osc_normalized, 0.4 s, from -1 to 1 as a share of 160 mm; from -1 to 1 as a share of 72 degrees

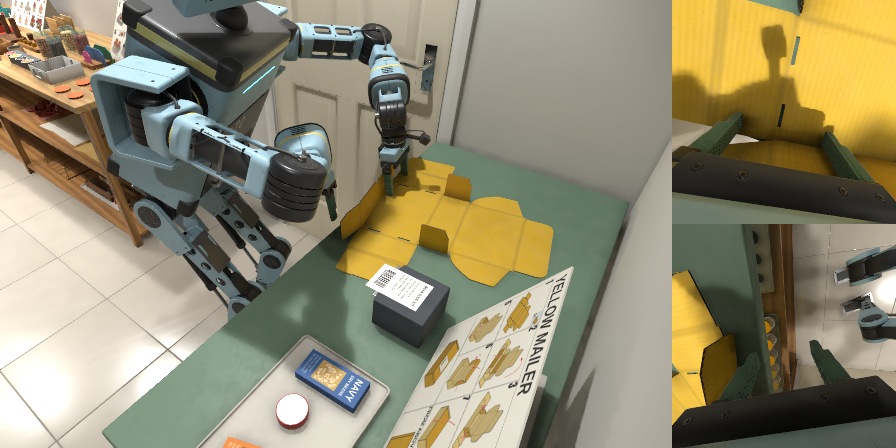R 327 -66 33, 20 -3 -98, -96 17 -20, 70. L 488 166 16, 16 -3 -99, -17 -98 0, 110. Base. Camera 625 -886 715, -23 74 -64, 96 29 0

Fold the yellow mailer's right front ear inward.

[0.288, -0.151, -0.003, 0.000, 0.000, 0.000, -0.26, 0.000, -0.005, -0.044, 0.000, 0.000, 0.000, -1.00, 0.000, 0.000, 0.000]
